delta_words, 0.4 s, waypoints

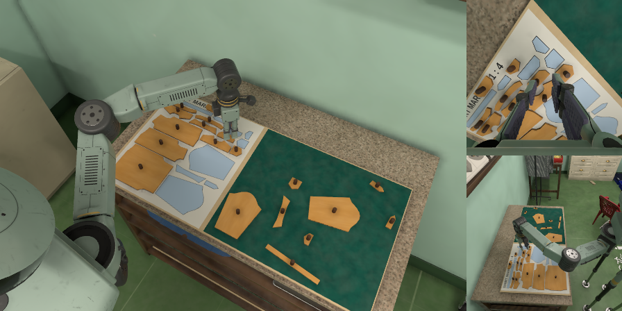R -30 970 738, 0 100 0, 22 0 -98, 28. Base. Camera 1042, -1 84 55, 100 2 0

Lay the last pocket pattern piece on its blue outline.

R right 108 up 7 near 91 cw 6 B500500500
